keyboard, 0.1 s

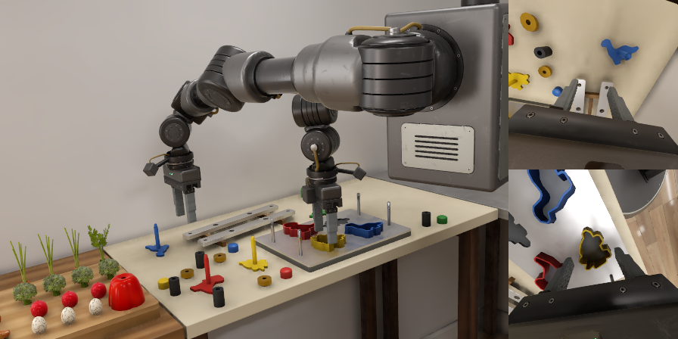R 128 455 1184, 0 100 0, 24 0 -97, 76. L -201 415 1271, 0 100 0, -53 0 85, 55. Base. Camera 1347, -2 24 97, 100 8 0

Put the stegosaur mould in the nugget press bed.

R> r7 w13 e3 x2
